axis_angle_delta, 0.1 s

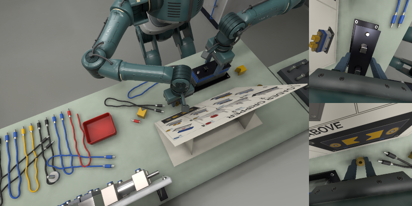R 457 -196 19, 1 1 -100, 0 -100 -1, 24. L 393 0 95, 0 0 -100, -100 0 0, 59. Base. Camera 693 -380 667, -39 13 -91, 40 92 -4

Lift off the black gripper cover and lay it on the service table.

right position: 0.0 0.0 -0.2; rotation: 0.55 0.84 0.00 0.1; gripper: 3.8
left rotation: 0.19 0.70 -0.69 0.1; gripper: 4.9
base: 0.0 0.0 0.0
